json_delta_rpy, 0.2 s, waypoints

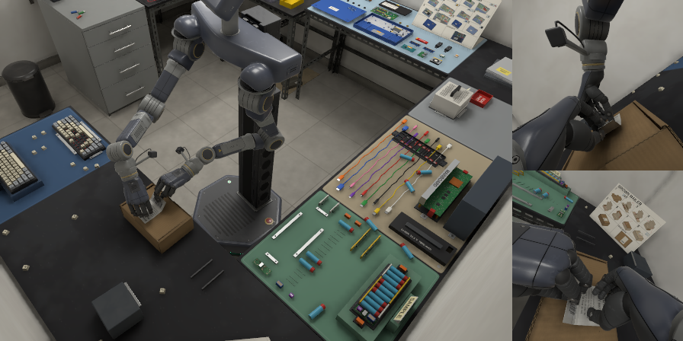R 544 150 876, -7 3 -100, 26 97 1, 23, tips 15 28 125, 21 66 125, 4 66 125, -12 66 122, -27 69 109. L 488 146 886, 66 7 -74, -74 -9 -67, 0, tips 15 -42 124, 23 -53 125, 7 -54 124, -10 -43 56, -22 -41 51. Base. Camera 815 1048 2075, -44 -49 -75, -77 64 3

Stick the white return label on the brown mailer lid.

{"right": {"position": {"x": -0.4, "y": 0.3, "z": -12.7}, "rotation": {"roll": 0.2, "pitch": -0.2, "yaw": -0.1}, "thumb": {"thumb_x": 0.1, "thumb_y": -0.3, "thumb_z": 0.1}, "index": {"index_x": -0.3, "index_y": 0.2, "index_z": 0.3}, "middle": {"middle_x": 0.0, "middle_y": -0.3, "middle_z": -0.3}, "ring": {"ring_x": 0.0, "ring_y": -0.1, "ring_z": 0.0}, "little": {"little_x": -0.1, "little_y": -0.6, "little_z": 0.0}}, "left": {"position": {"x": -0.1, "y": -0.3, "z": -0.1}, "rotation": {"roll": 0.1, "pitch": 0.1, "yaw": 0.0}, "thumb": {"thumb_x": 2.7, "thumb_y": -8.3, "thumb_z": -3.0}, "index": {"index_x": -1.3, "index_y": 6.0, "index_z": -2.4}, "middle": {"middle_x": -0.6, "middle_y": 4.5, "middle_z": -2.2}, "ring": {"ring_x": -0.3, "ring_y": 0.6, "ring_z": 0.3}, "little": {"little_x": 0.4, "little_y": 0.0, "little_z": 0.0}}}
